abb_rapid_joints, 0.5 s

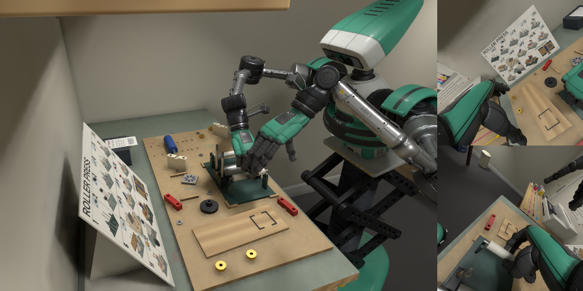R joints 114 23 -100 84 122 -54 -37, 526 69 896, 0 0 -100, 0 100 0, 14, tips 15 30 124, 24 59 125, 6 59 125, -10 42 56, -22 41 51. L joints 94 56 -49 108 67 -97 42, 558 237 1040, 0 0 -100, -100 0 0, 96, tips 15 12 123, 21 -106 124, 4 -106 125, -12 -107 122, -28 -104 102. Torso joints 161. Base. Camera 898 767 1415, -31 -82 -47, -94 35 1
T_ROB_R: MoveAbsJ [113.9,22.6,-100.0,84.4,121.7,-53.6,-37.5], vmax, fine, tool0;
T_ROB_R: g_MoveTo 14.4;
T_ROB_R: Set_thumb [15.1,29.6,123.6];
T_ROB_R: Set_index [23.6,58.9,125.0];
T_ROB_R: Set_middle [5.8,59.1,124.7];
T_ROB_R: Set_ring [-9.7,42.3,56.5];
T_ROB_R: Set_little [-21.7,41.0,50.9];
T_ROB_L: MoveAbsJ [93.8,55.7,-49.4,108.0,66.7,-96.8,41.9], vmax, fine, tool0;
T_ROB_L: g_MoveTo 96.0;
T_ROB_L: Set_thumb [15.1,12.0,123.1];
T_ROB_L: Set_index [21.1,-105.7,124.2];
T_ROB_L: Set_middle [4.0,-106.2,125.3];
T_ROB_L: Set_ring [-12.5,-106.9,121.5];
T_ROB_L: Set_little [-28.1,-104.4,102.2];
Set_torso [160.6];
Set_base [0.0,0.0,0.0];

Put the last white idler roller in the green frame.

T_ROB_R: MoveAbsJ [113.5,22.9,-100.8,85.5,119.9,-51.9,-36.7], vmax, fine, tool0;
T_ROB_R: g_MoveTo 0.0;
T_ROB_R: Set_thumb [17.0,44.9,119.0];
T_ROB_R: Set_index [22.6,51.9,123.0];
T_ROB_R: Set_middle [5.5,52.3,121.7];
T_ROB_R: Set_ring [-10.2,42.9,55.9];
T_ROB_R: Set_little [-21.5,41.5,50.9];
Set_base [0.1,-0.2,0.0];
